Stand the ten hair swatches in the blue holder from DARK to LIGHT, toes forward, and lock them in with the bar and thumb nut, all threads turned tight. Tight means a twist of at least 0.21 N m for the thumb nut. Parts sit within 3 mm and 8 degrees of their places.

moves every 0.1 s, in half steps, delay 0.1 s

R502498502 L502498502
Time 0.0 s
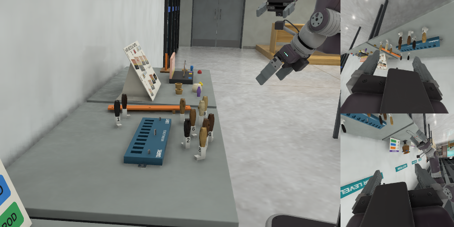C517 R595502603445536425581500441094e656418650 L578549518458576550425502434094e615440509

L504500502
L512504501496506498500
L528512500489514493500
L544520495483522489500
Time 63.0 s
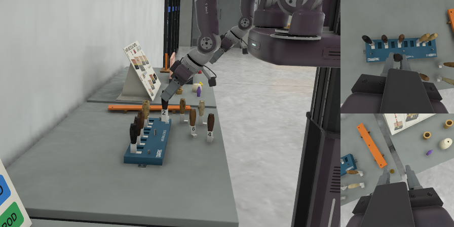C517 R550559669441579520532500595046e586445649 L495570537445581521536501593021e528453523

L462474491502538500500
L462474491502538500500
L464474491502540500500
L464472491500540500500
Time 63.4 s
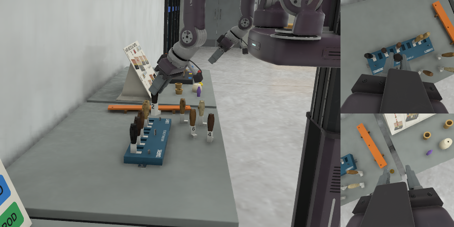C517 R550559669441579520532500595046e586445649 L486564535455581538565500576021e525449511

L465474489500540500500
L467472486502540500500
L470474482502540500500
L471474477502540500500
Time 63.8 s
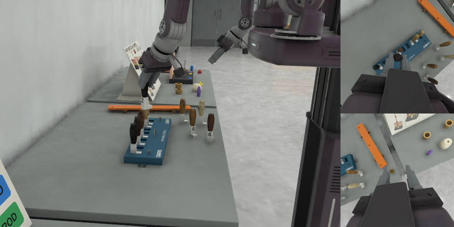C517 R550559669442579520532500595046e586445649 L479559533466581548582500558021e521447502

L475476474502540500500
L482488469500540500500
L489504464500540500500
L500524469500538500500
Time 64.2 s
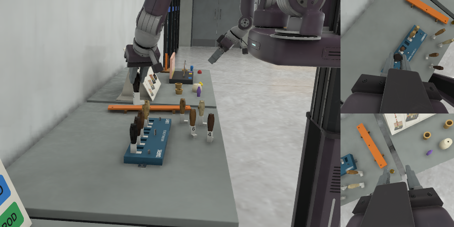C517 R550559669442579520532500595046e586445649 L473555527481581556595500532021e518450494

L508540478500538502500
L510546488500538502500
L509548494500536502500
L507548496500528500500
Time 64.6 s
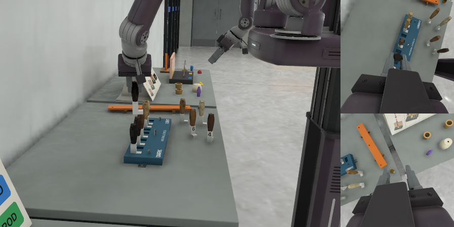C517 R550559669442579520532500595046e586445649 L474566523500581559600500500021e512461492

L505542497500516500500
L504526499
L504508499
hold
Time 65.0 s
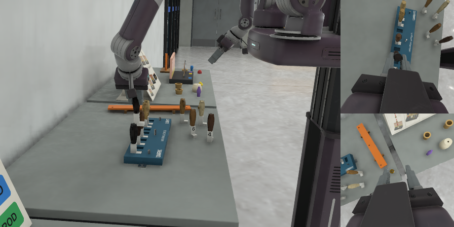C517 R550559669442579520532500595046e586445649 L475572523504581559600500493021e510467492

hold
hold
L502498498500502500500
hold
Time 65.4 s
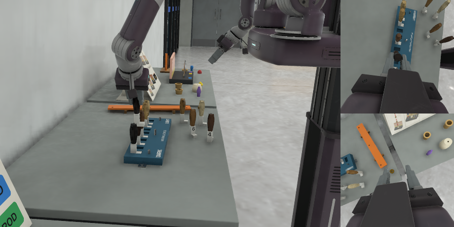C517 R550559669442579520532500595046e586445649 L475572523504581558600500493021e510467492

hold
hold
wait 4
L501502485
L499504476
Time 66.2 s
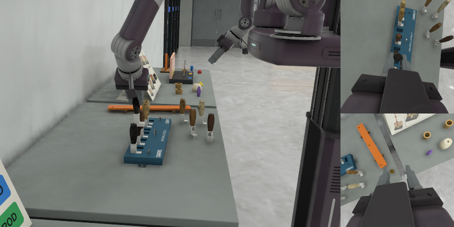C517 R550559669442579520532500595046e586445649 L475572522504581558600500492021e510468491

L500502480
hold
hold
hold
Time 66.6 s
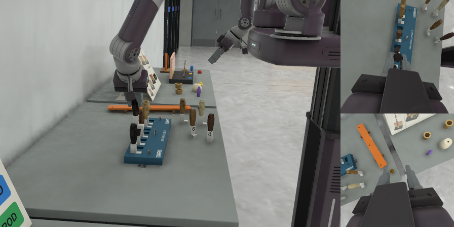C517 R550559669442579520532500595046e586445649 L474572519504581558600500492021e510468489

hold
hold
hold
L502520498
L502540498
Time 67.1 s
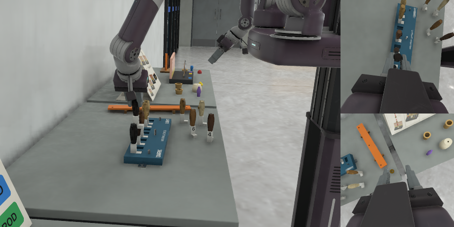C517 R550559669442579520532500595046e586445649 L474573519504581558600500492021e510470489

L502548498500498500500
L502548498
L502548498
L502546498
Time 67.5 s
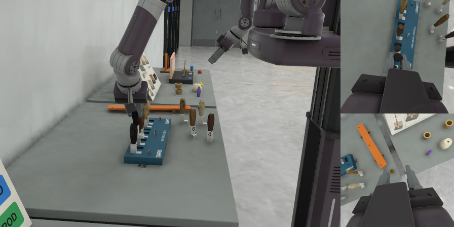C517 R550559669442579520532500595046e586445649 L474583519505581558600499493021e508479489

L502536498
L502524498
L502516498
L502514500
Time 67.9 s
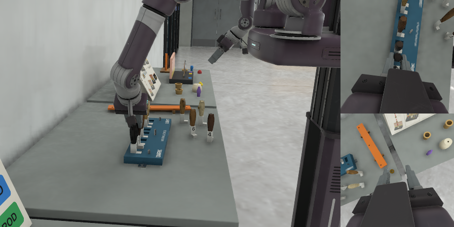C517 R550559669442579520532500595046e586445649 L474591519504581558600500493021e508485489

L502508500
hold
hold
L502502498
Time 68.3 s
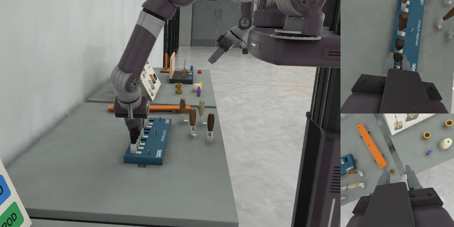C517 R550559669442579520532500595046e586445649 L474592519504581558600500493021e508486489

L502506498500500500510
L502508500500500500508
hold
hold
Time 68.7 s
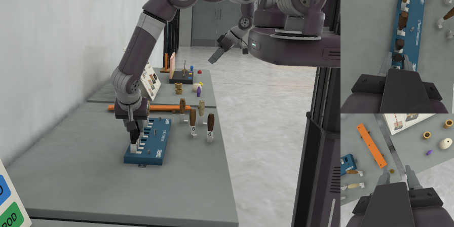C517 R550559669442579520532500595046e586445649 L474594519504581559600500493029e508488489

L502492498
L505466503
L511440512500500500516
L525436542
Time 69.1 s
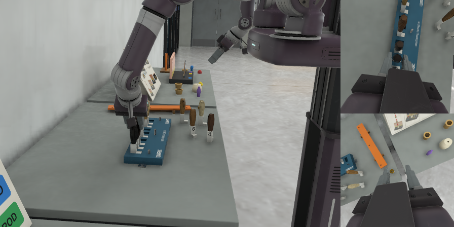C517 R550559669442579520532500595046e586445649 L475586522504581558600500493045e508481490

L541448571
L550466588
L553480593
L554490595
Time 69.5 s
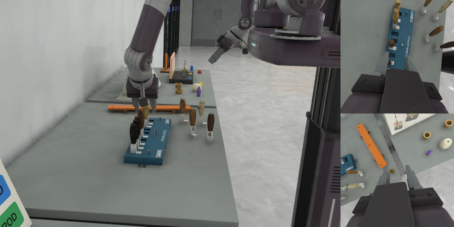C517 R550559669442579520532500595046e586445649 L484580538504581558600500493045e510470502

L556496595
L555500593
L553502593
L554506595500500502500
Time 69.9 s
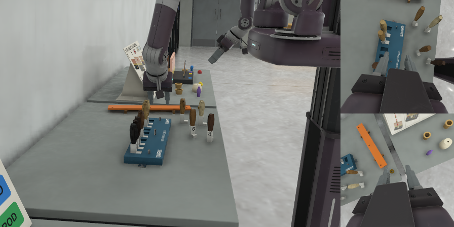C517 R550559669442579520532500595046e586445649 L496580562504581558600500493045e515468519

L554508595
L556510595
L555510593
L553510591
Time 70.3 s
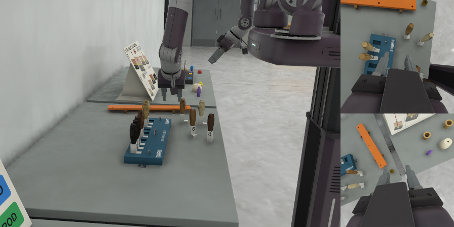C517 R550559669442579520532500595046e586445649 L506582580504581558600500493045e522469535

L550510588
L541508571
L531506551
L517502525
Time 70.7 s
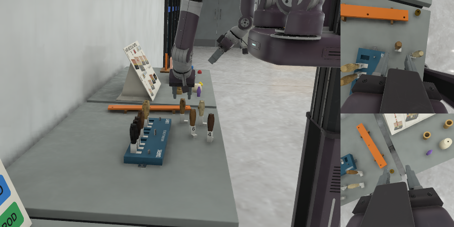C517 R550559669442579520532500595046e586445648 L515584596504581558600500493045e530472547

L505500507
hold
hold
hold
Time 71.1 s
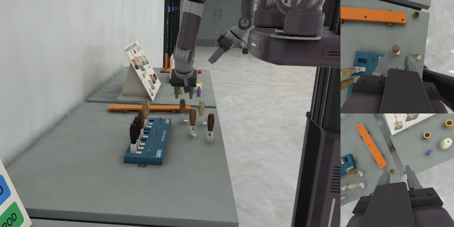C517 R550559669442579520532500595046e586445648 L515584597504581558600500493045e530472547

hold
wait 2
L499518516
L499540535500498500500
L498546541
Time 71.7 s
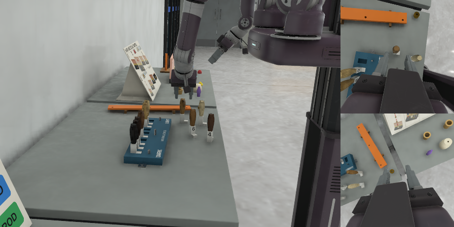C517 R550559669442579520532500595046e586445648 L515587599504581558600500493045e531477550

L499540535500498500500
L499530525
L503520516
L502508508
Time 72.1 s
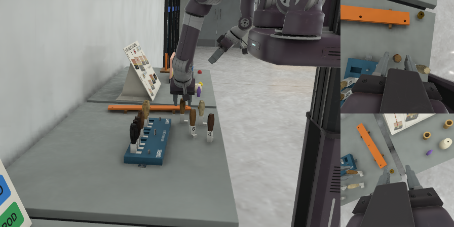C517 R550559669442579520532500595046e586445648 L514596607504581558600500494045e532486553

hold
hold
L502498498500498500467
hold
